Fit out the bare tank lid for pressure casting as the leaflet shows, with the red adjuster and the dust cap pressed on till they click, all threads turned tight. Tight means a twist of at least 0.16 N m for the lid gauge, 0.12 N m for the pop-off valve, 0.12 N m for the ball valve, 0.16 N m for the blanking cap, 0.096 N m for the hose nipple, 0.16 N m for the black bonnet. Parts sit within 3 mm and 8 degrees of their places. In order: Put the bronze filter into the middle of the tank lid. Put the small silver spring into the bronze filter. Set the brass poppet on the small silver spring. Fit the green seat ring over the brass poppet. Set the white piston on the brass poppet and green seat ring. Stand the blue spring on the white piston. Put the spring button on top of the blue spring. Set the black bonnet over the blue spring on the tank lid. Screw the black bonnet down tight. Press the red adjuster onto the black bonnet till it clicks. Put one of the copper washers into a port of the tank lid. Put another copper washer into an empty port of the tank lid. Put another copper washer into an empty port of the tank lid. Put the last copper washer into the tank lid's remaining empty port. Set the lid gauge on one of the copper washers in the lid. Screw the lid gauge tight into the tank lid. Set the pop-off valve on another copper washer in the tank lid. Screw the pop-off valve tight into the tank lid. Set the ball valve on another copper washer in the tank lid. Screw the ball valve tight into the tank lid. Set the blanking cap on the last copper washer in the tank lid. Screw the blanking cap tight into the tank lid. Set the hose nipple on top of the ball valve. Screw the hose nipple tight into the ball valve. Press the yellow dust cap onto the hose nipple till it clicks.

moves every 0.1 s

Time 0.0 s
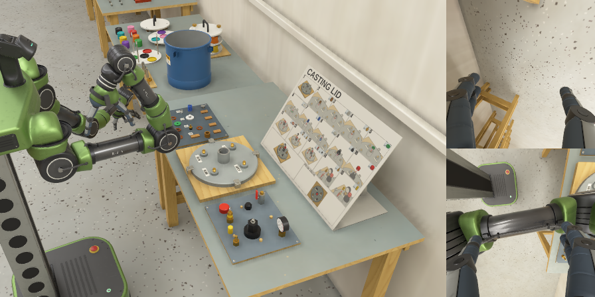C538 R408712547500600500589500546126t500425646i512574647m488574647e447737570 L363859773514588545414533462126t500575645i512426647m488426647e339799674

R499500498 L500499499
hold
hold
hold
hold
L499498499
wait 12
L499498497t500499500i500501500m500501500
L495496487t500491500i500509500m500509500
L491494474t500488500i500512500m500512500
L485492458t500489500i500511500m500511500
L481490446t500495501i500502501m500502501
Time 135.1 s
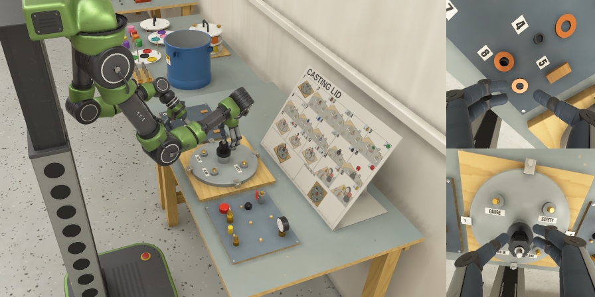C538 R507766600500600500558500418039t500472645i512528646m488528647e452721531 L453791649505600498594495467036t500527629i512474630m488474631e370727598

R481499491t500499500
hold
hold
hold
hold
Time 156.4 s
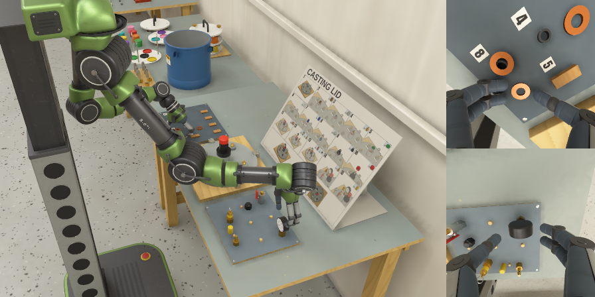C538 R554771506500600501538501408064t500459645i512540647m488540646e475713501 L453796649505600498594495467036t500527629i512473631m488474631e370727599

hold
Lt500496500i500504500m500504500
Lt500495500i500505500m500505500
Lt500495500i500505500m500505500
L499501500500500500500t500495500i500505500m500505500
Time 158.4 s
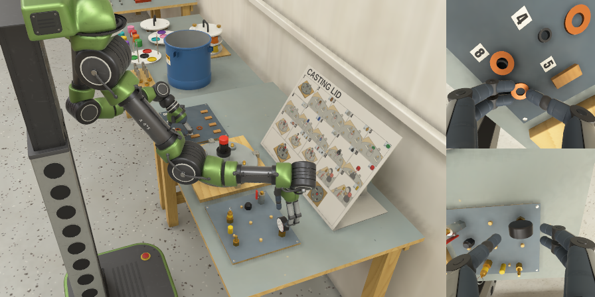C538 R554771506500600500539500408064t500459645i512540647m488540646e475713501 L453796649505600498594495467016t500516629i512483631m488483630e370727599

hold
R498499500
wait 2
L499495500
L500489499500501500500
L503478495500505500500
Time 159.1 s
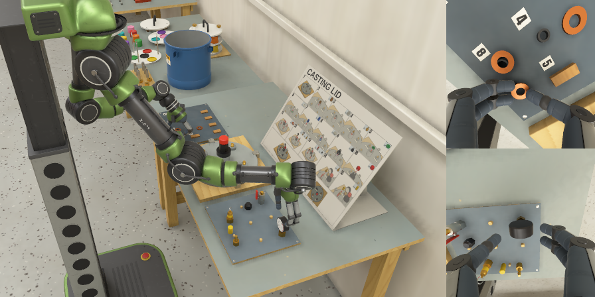C538 R554771506500600500539500408064t500459645i512540647m488540646e475713501 L453794648505600498594495467016t500516629i512484630m488483630e370727599

L508471488500509500500
L516467476500513500500
L524468465500516500500
L530473456500518500500
L532479451499519500500
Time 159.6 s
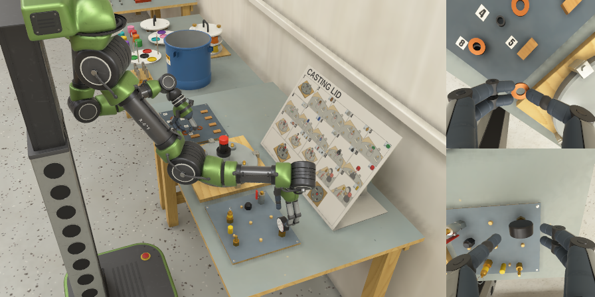C538 R554771506500600500539500408064t500459645i512540647m488540646e475713501 L462782636504600498585496448016t500516629i512484630m488483630e370727602

L533484449499519500500
L534488448499518499500
L535493448499518499500
L534497449499518499500
L529504456499516500500
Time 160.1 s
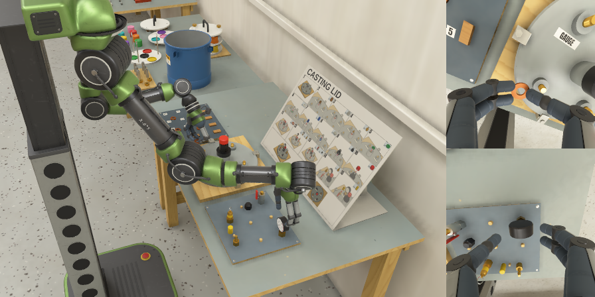C538 R554771506500600500539500408064t500459645i512540647m488540646e475713501 L477778615504600497568495427016t500516629i512484630m488483630e378728609

L522508466499513500500
L513508479499508500500
hold
hold
hold
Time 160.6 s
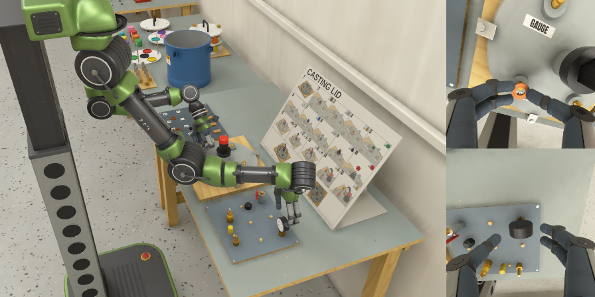C538 R554771506500600500539500408064t500459645i512540647m488540646e475713501 L482780608503600496561495421016t500516629i512484630m488483630e384728611

L499500501t500496498m500503500
hold
L500503501
L499508500
L499513500
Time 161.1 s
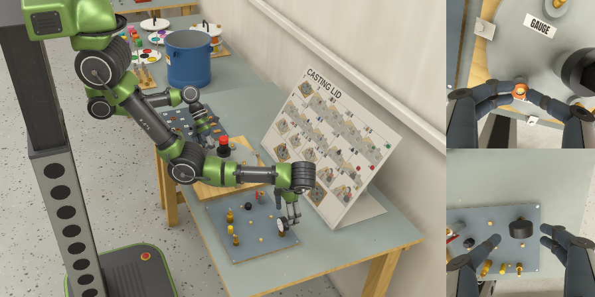C538 R554771506500600500539500408064t500459645i512540647m488540646e475713501 L482782608503600496561495421016t500516629i512484630m488483632e384728611

L499513500
L499510500
hold
L499502500t500498499i500501500m500502499
Lt500500501i500501500m500501500
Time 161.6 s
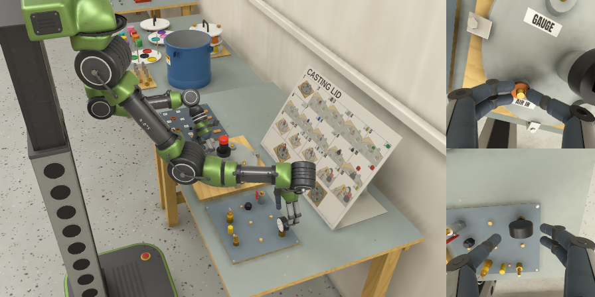C538 R554771506500600500539500408064t500459645i512540647m488540646e475713501 L482785608503600496561495421016t500516629i512484630m488483632e384728611

Lt500502500i500498500m500498500
Lt500503500i500497500m500497500
Lt500505500i500495500m500495500
Lt500505500m500497500
Lt500503500i500498500m500498499
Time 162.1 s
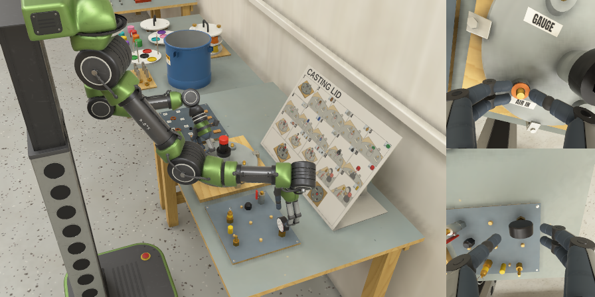C538 R554771506500600500539500408064t500459645i512540647m488540646e475713501 L482785608503600496561495421025t500521630i512479631m488479632e384728611

Lm500500499
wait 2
L499490501
L498481503t500504500i500496500m500496500
L497476517t500505500i500495500m500495500
L495478533500499500500
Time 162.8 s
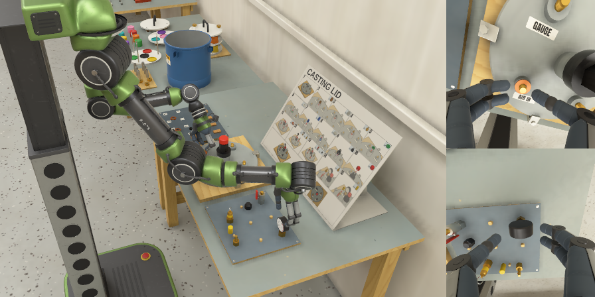C538 R554771506500600500539500408064t500459645i512540647m488540646e475713501 L482780610503600496561495421033t500525630i512476631m488475631e384728611

L493487550500498500500
L492497561500498500500
L492505567500498500500
L492510569500498500500
L491513569501497500500
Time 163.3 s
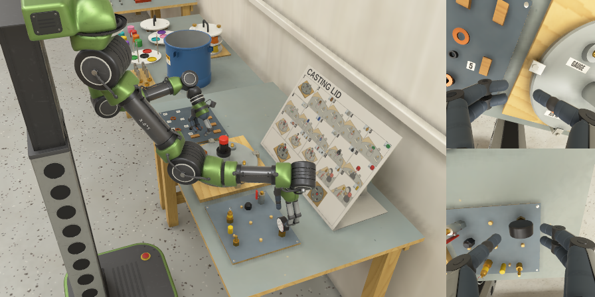C538 R554771506500600500539500408064t500459645i512540647m488540646e475713501 L479780636504600495564494423036t500527630i512474631m488474631e388728613

L491516568
L491518567501497500500
L492520564
L493520556501498500500
L494519544
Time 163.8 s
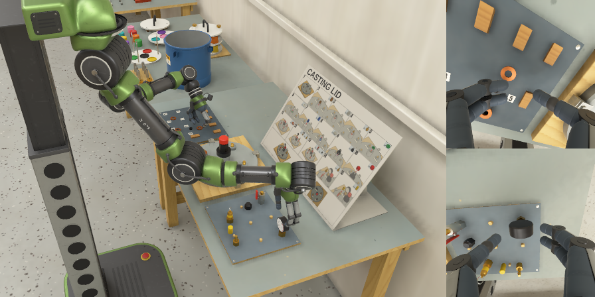C538 R554771506500600500539500408064t500459645i512540647m488540646e475713501 L475788663504600496566494425036t500527630i512474631m488474631e396727621

L495513527501499500500
L497506513
hold
hold
R499499500
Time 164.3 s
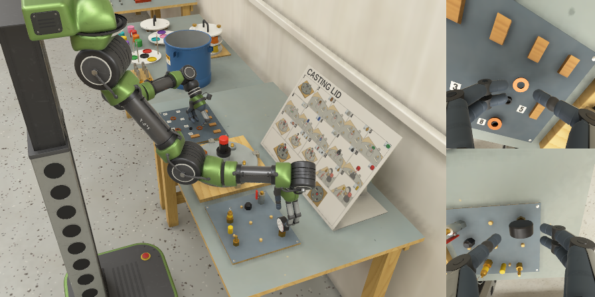C538 R554771506500600500539500408064t500459645i512540647m488540646e475713501 L475791667504600496567495426036t500527630i512474631m488474631e398726624

hold
hold
L499506500
L499512500
L499515500
L499514500
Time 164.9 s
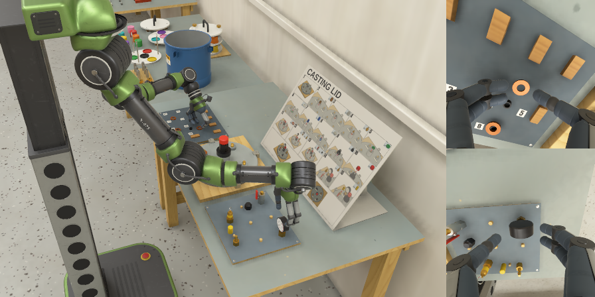C538 R554771506500600500539500408064t500459645i512540647m488540646e475713501 L475794667504600496567495426036t500527630i512474631m488474631e398726624

L499509500
hold
hold
Lt500495500i500504500m500504500
Li500505500m500505500
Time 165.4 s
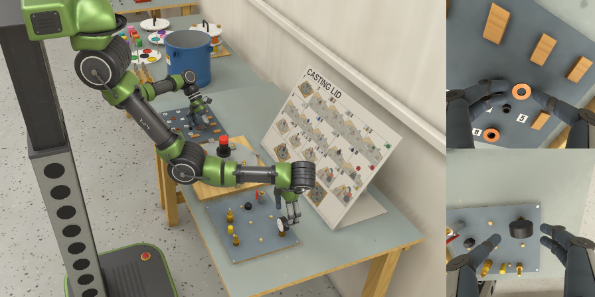C538 R554771506500600500539500408064t500459645i512540647m488540646e475713501 L475796667504600496567495426032t500525630i512476630m488476630e398726625

Lt500495499
Lt500495499i500505500m500505500
Lt500495500i500505500m500505500
Lt500495500
Lt500496500i500504500m500504500
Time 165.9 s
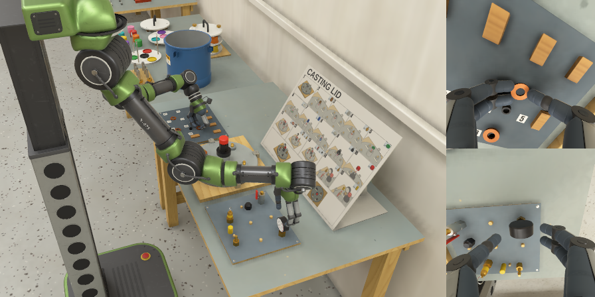C538 R554771506500600500539500408064t500459645i512540647m488540646e475713501 L475796667504600496567495426018t500517629i512483630m488482630e398726625

Li500505500m500504500
Lt500499500i500501500m500501500
Lt500498499i500501499m500501499
Lm500501499
Lt500496499i500503499m500503499
Lt500497499
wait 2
L499494500
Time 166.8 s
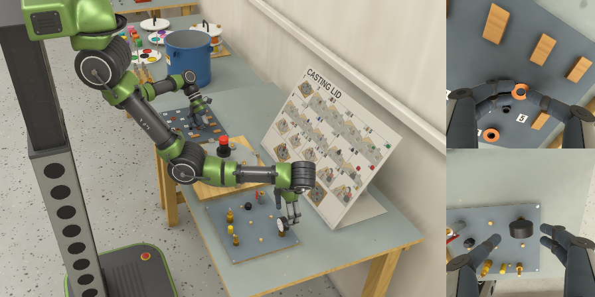C538 R554771506500600500539500408064t500459645i512540647m488540646e475713501 L475796667504600496567495426016t500516629i512484631m488483631e398726625

L499487498
L498477488500502500500
L495470474500504500500
L494468457500505500500
L493469445500506500500
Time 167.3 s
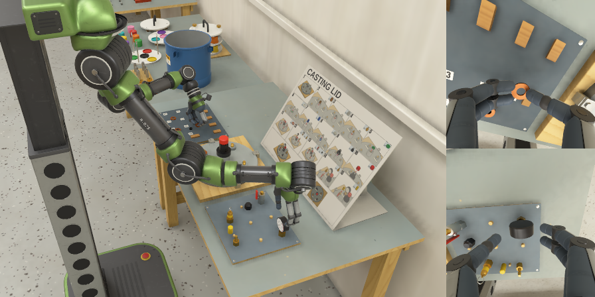C538 R554771506500600500539500408064t500459645i512540647m488540646e475713501 L474786658504600497564495423016t500516629i512484631m488483631e395727620

L495474437499506500500
L497478434499506500500
L501482432499506500500
L503485432499507500500
L507487431499507500500
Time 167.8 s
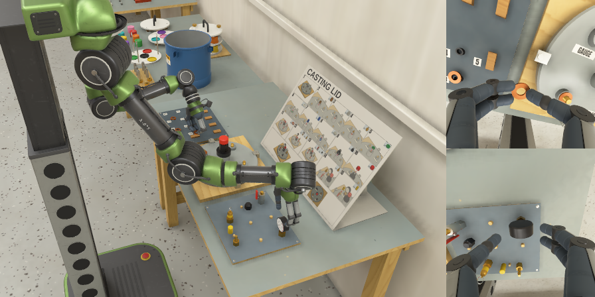C538 R554771506500600500539500408064t500459645i512540647m488540646e475713501 L474777630503600496556495417016t500516629i512484631m488483631e385728611

L510489431499507500500
L514491431499507500500
L517493432499506500500
L521496434499506499500
L524499434499506499500
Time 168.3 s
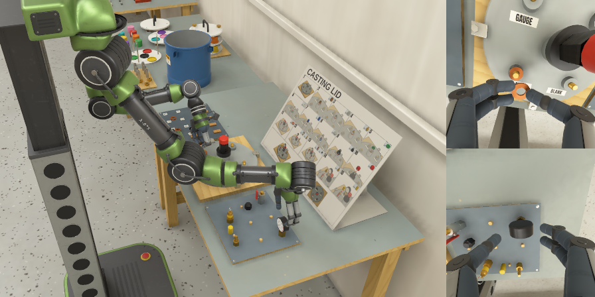C538 R554771506500600500539500408064t500459645i512540647m488540646e475713501 L482774601502600496548495412016t500516629i512484631m488483631e386728611

L527503436499507499500
L529506439499507500500
L526513449499506500500
L521518462499505500500
L513515478
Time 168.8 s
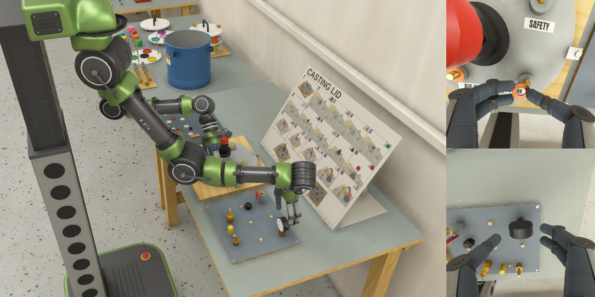C538 R554771506500600500539500408064t500459645i512540647m488540646e475713501 L493779580501600496540495408016t500516629i512484631m488483631e398727609

hold
hold
L499500501500500499500
hold
hold
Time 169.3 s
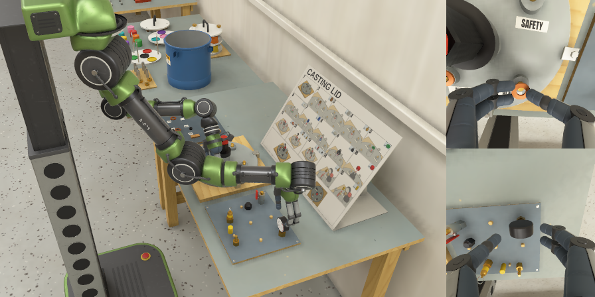C538 R554771506500600500539500408064t500459645i512540647m488540646e475713501 L494780578502600495539495408016t500516629i512484631m488483631e400727609

L499506500
L499511500
L499514500
L499512501
L499508501
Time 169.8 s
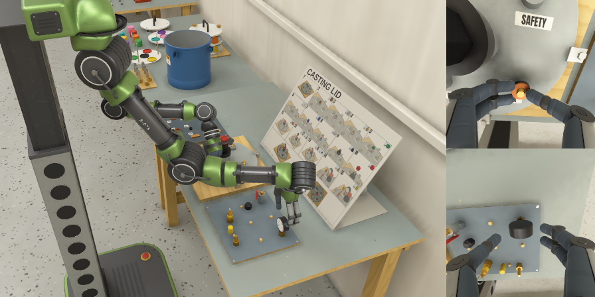C538 R554771506500600500539500408064t500459645i512540647m488540646e475713501 L494785578502600495539495408016t500516629i512484631m488483631e400727609

Li500502499m500502499
Lt500499500i500501500m500501500
Lt500501500i500499500m500499500
Lt500502500i500498500m500498500
Lt500504500i500496500m500496500
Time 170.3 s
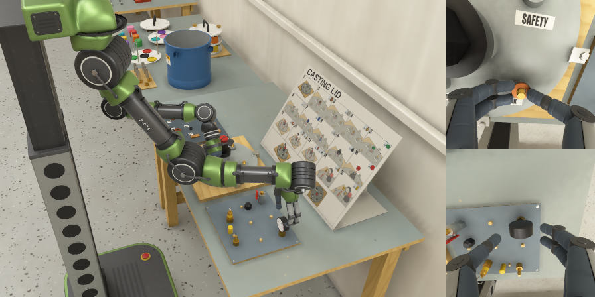C538 R554771506500600500539500408064t500459645i512540647m488540646e475713501 L494786578502600495539495408018t500517629i512483631m488482631e400727609

Lt500505500i500495500
Li500497500
hold
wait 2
L499490501
L498481503500499500500t500504500i500496500m500496500
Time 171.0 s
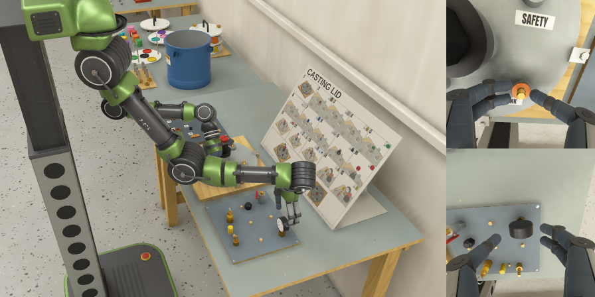C538 R554771506500600500539500408064t500459645i512540647m488540646e475713501 L494785578502600495539495408026t500522629i512479631m488479631e400727609

L492475515499497501500t500505500i500495500m500495500
L484476529499494501500
L476482545498491502500
L472488555498490502500
L469494560498489503500
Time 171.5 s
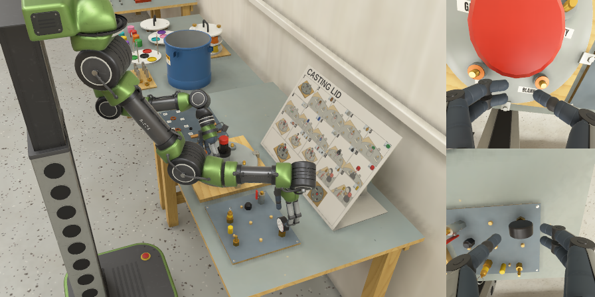C538 R554771506500600500539500408064t500459645i512540647m488540646e475713501 L488776591501600493547494412035t500527629i512475631m488474631e392728611

L468498562499489503500
L468501562499489503500
L469503562499489503500
L469505562499489502500
L469506562499488502500
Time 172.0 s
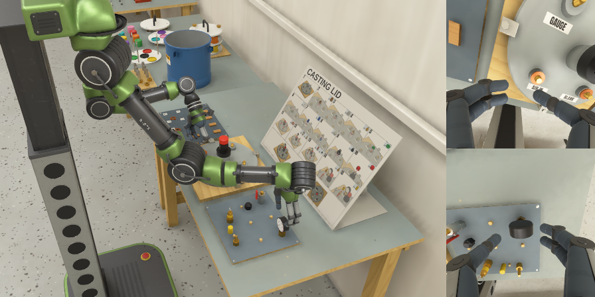C538 R554771506500600500539500408064t500459645i512540647m488540646e475713501 L474777616499600490561493421035t500527629i512474631m488474631e382728610

L468507562498488503500
L468508562498489503500
L469510562499489503500
L469512561499489503500
L470514561499489503500
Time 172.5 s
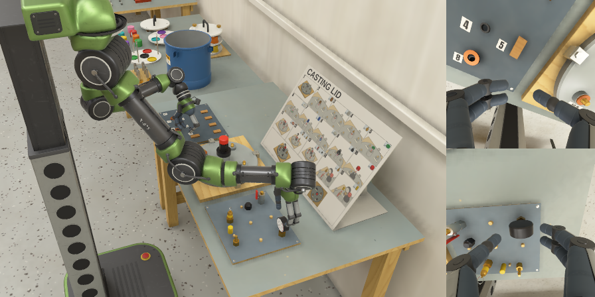C538 R554771506500600500539500408064t500459645i512540647m488540646e475713501 L461780642497599487574493433035t500527629i512474631m488474631e381728609

L470517559499489503500
L475520551499490503500
L480521539500492502500
L488515524
L493508511501498501500
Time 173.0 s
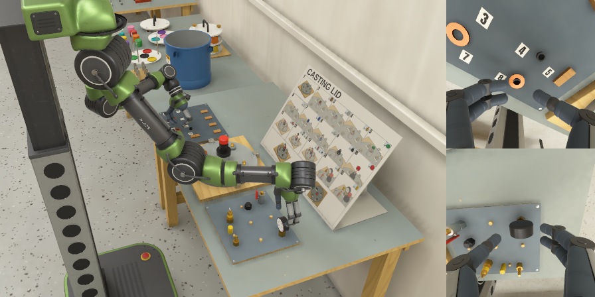C538 R554771506500600500539500408064t500459645i512540647m488540646e475713501 L451788661496599484582494443035t500527629i512474631m488474631e385728612

hold
L499500501
L500500500500500500500
hold
hold
L499506500
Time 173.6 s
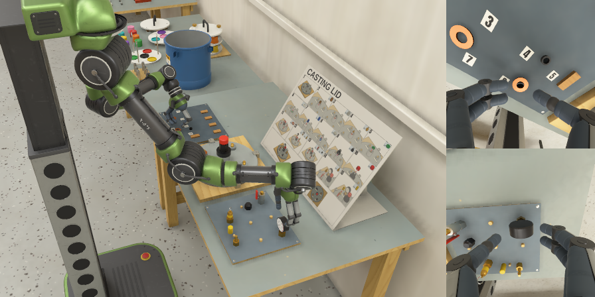C538 R554771506500600500539500408064t500459645i512540647m488540646e475713501 L451789662496599485582495444035t500527629i512474631m488474631e385728613

L498511499
L497515498
L497514498
hold
L499504499500500500500
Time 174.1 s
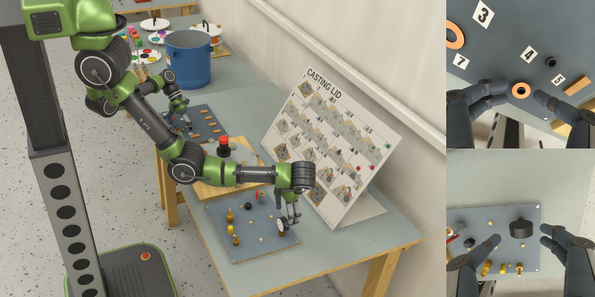C538 R554771506500600500539500408064t500459645i512540647m488540646e475713501 L450794661496599484582495444035t500527629i512474631m488474631e385728612

hold
hold
hold
Lt500495500i500505500m500505500
hold
Lt500495500i500505500m500505500
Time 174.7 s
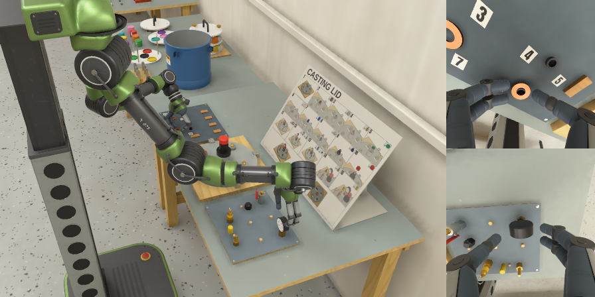C538 R554771506500600500539500408064t500459645i512540647m488540646e475713501 L450794661496599484582495444029t500524629i512477631m488477631e385728612

Lt500495500i500505500m500506500
Lt500495500i500505500m500505500
Lt500495500i500505500m500506500
Lt500495500i500505500m500506500
Lt500495500i500505500m500506500
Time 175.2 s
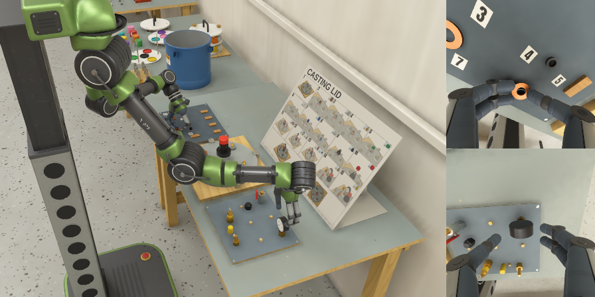C538 R554771506500600500539500408064t500459645i512540647m488540646e475713501 L450794661496599484582495444016t500517630i512484631m488484631e385728612

Lt500499499i500501499m500501499
Lt500497498i500503498m500501498
Lt500496497m500502498
Li500504498
hold
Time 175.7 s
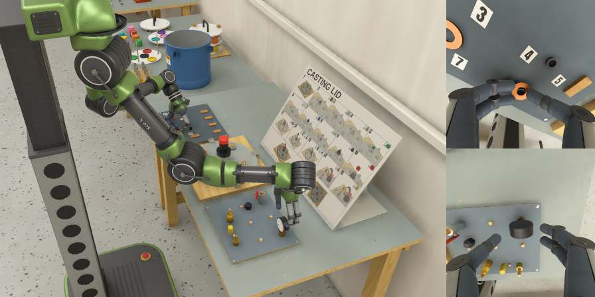C538 R554771506500600500539500408064t500459645i512540647m488540646e475713501 L450794661496599484582495444015t500517630i512484631m488485631e385728613

hold
L499491500
L501481500500501500500
L512470498501503499500
L525464494501505499500
L542466489501506498500
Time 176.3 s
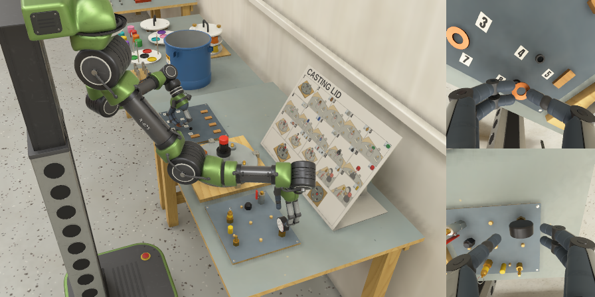C538 R554771506500600500539500408064t500459645i512540647m488540646e475713501 L454786660496599485581495441015t500517630i512484631m488485631e386728613

L554471484501507498500
L561478478501508498500
L564483474502508498500
L563487469502508497500
L561490465501508497500
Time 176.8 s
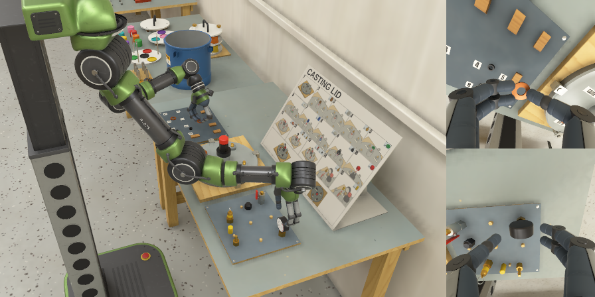C538 R554771506500600500539500408064t500459645i512540647m488540646e475713501 L479777652496599489574495433015t500517630i512484631m488485631e397727620

L558493460501508497500
L555495456501508497500
L551496451502508497500
L548498447502508497500
L543499444502508497500
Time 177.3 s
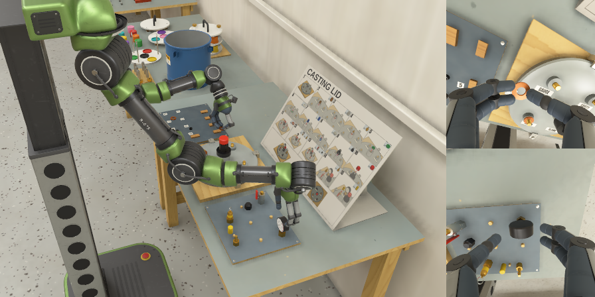C538 R554771506500600500539500408064t500459645i512540647m488540646e475713501 L503775634498600492565495424015t500517630i512484631m488485631e411724621

L539500441501508497500
L534502438501508497500
L530504436501508497500
L525505434501508497500
L521507434501508497500
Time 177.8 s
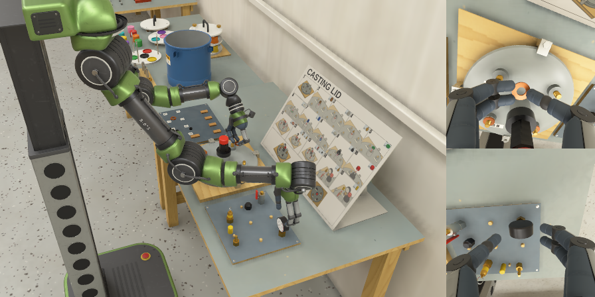C538 R554771506500600500539500408064t500459645i512540647m488540646e475713501 L518776608500600494555495417015t500517630i512484631m488485631e422720615

L515510441501507497500
L511511452501505498500
L505508471500503498500m500501500
L502504486500502499500
hold
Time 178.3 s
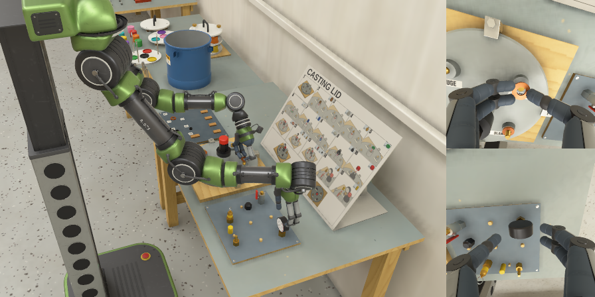C538 R554771506500600500539500408064t500459645i512540647m488540646e475713501 L524780590502600496549495413015t500517630i512484631m488485631e427718610

hold
hold
hold
L498505501
L498511501
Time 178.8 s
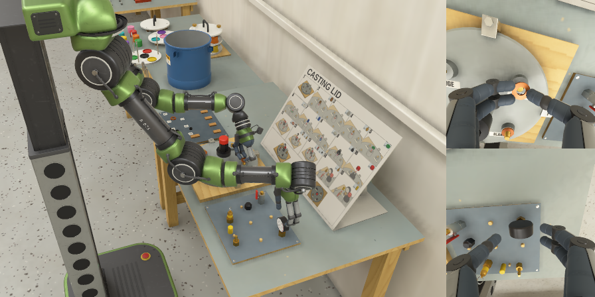C538 R554771506500600500539500408064t500459645i512540647m488540646e475713501 L524781590502600496549495413015t500517630i512484631m488485631e427718610

L498514501
L499512501
hold
Li500504498
Lt500499499i500501499m500501500
